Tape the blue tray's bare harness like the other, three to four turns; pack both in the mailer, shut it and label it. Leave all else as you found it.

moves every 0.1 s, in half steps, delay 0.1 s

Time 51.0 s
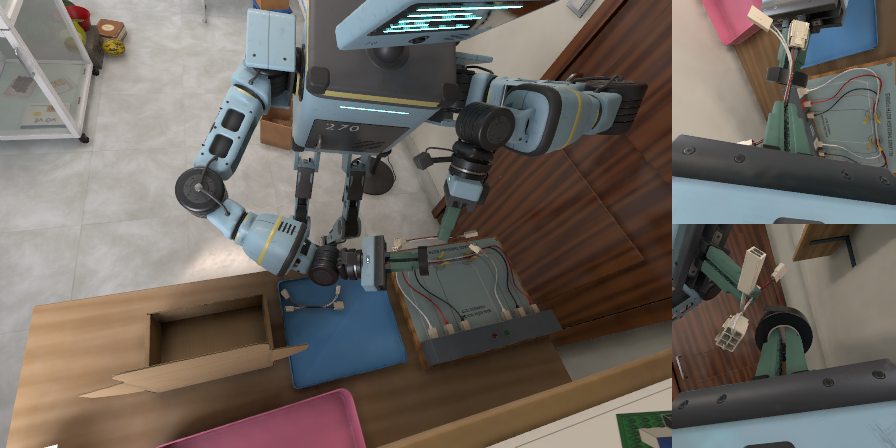C558 R575642315588454493489495401006e457653350 L579631324498585447534550579003e652581379

R502478492452526505500
R502478496458522505500
R502484502470516503500
R504490508482510500500
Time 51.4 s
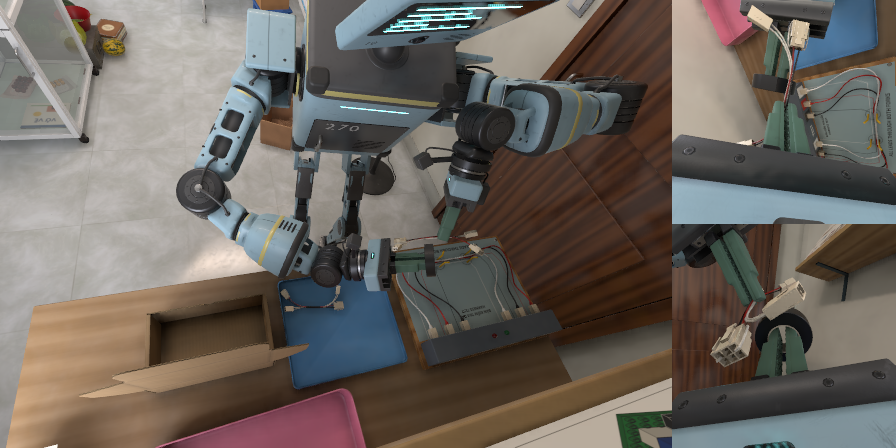C558 R576637314588454492472462412006e457655350 L579631324498585447534550579003e652581379

R504496510484508500500
R502500510480510502500
R502502506468518503500
R502504500456524503500
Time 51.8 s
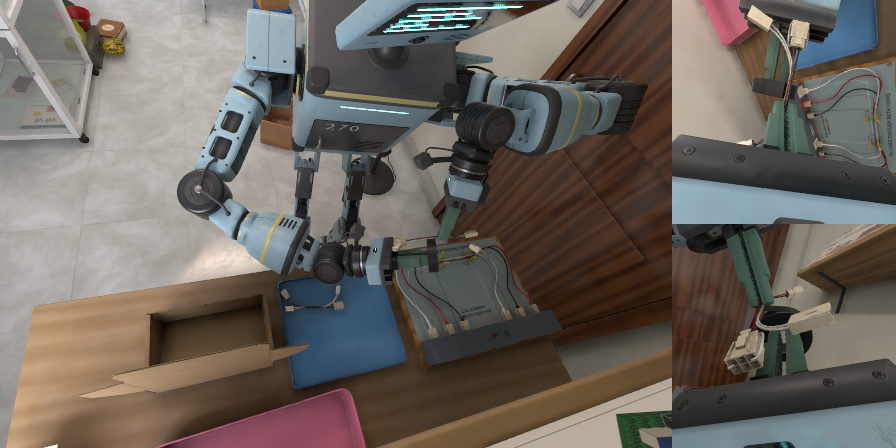C558 R576636316588454492466449421006e457657352 L579631324498585447534550579003e652581379

R506508500448526505500
R508510502446526505500
R504508496448528505500e504504500
R500502496452526505500
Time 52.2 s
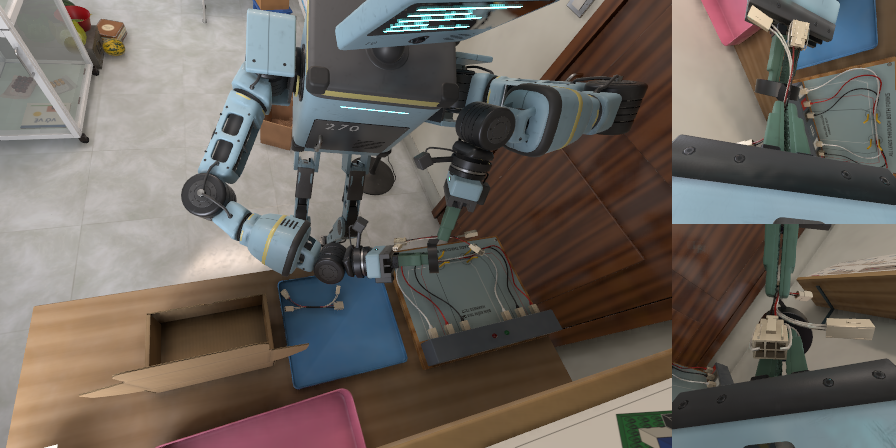C558 R577638315588453492455424453006e459661353 L579631324498585447534550579003e652582379

R498496502462520505500
R498496508476512503500e494496500
R500500512500500500500e494490496
R502502510522488497500e498492498
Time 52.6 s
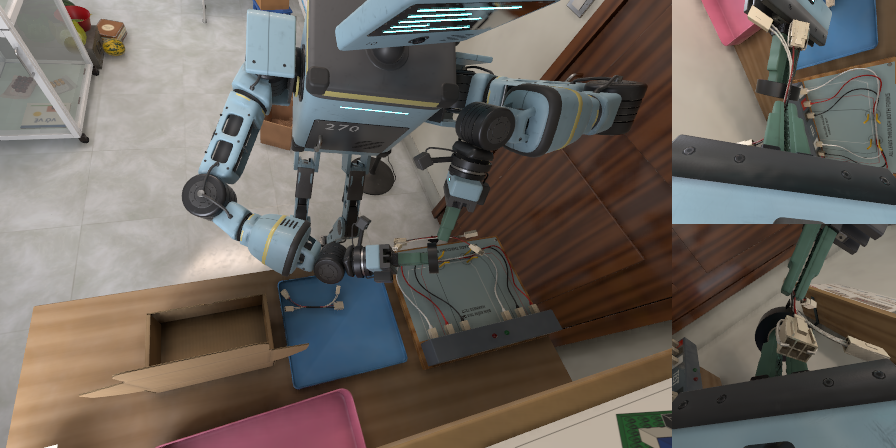C558 R577637316588453492453414478006e458660352 L579631324498585447534550579003e652582379

R504506512540478495500e500494498
R506510516552472495500
R506510520558470495500
R505504522560468495500
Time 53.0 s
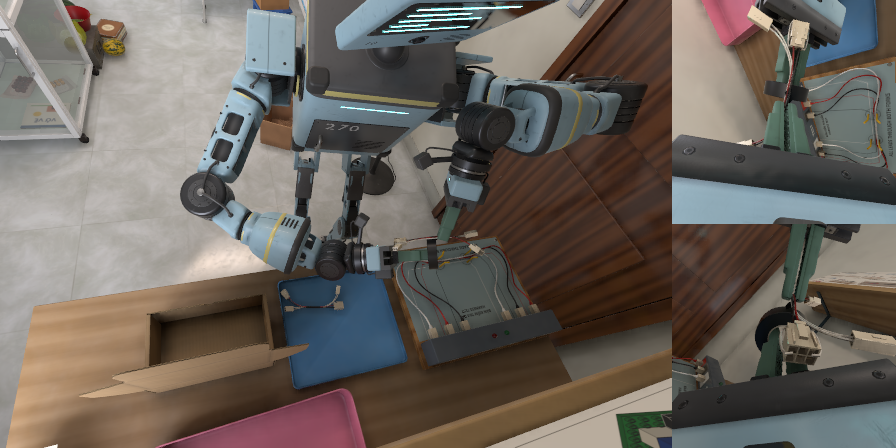C558 R578639319588453492457428445006e458659352 L579631324498585447534550579003e652582379

R505502522562468495500
R503500522562468495500
R501500522560468495500e494496500
R499494522560468495500
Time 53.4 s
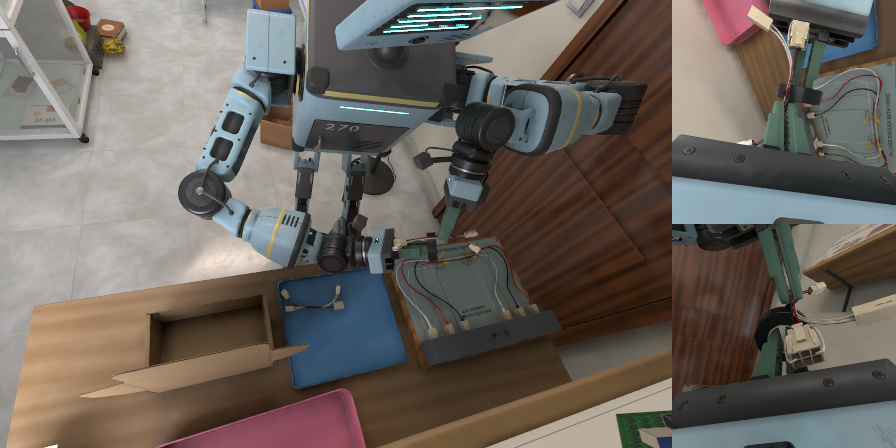C558 R579639324588453492473464411006e457657351 L579631324498585447534550579003e652581379

R499492522560468495500
R498490520560468493500
R496490518562468493500
R494488516560468495500
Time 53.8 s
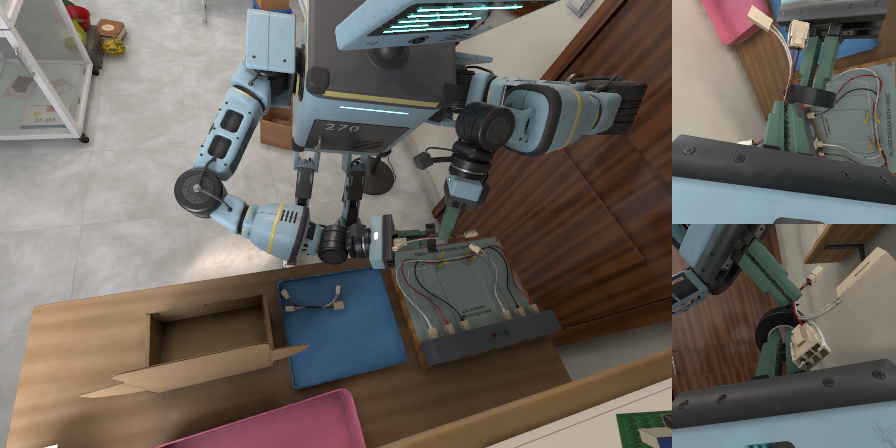C558 R579638328588453492496509400006e455654351 L579631324498585447534550579003e652582379

R492484516560468495500
R492484514560468495500
R492482512558470495500
R492480514550474495500
